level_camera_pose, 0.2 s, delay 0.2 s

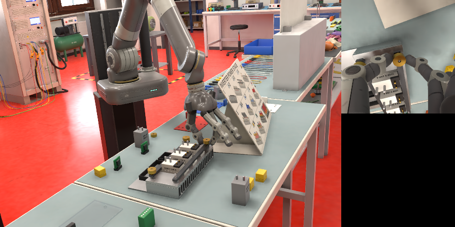R 80 528 1187, 12 99 -11, 76 -16 -63, 24, tips 0 -24 175, 30 113 167, 0 24 178, -30 113 166. Base. Camera 606, -3 34 94, 100 8 0
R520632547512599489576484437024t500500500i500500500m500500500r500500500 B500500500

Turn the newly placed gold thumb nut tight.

R520632547515599496595484474005t500516495i500497501m500476491r500499501
